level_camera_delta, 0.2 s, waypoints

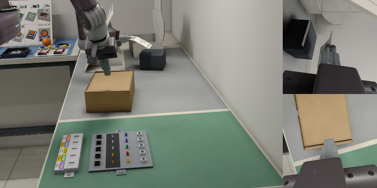R -129 361 1199, 9 88 47, 100 -9 -3, 0. L -79 355 1669, 69 9 71, 18 -98 -4, 0. Base. Camera 513, -1 35 94, 100 4 0

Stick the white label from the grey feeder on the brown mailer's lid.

R500500500 L491499467500520500499 B500500500
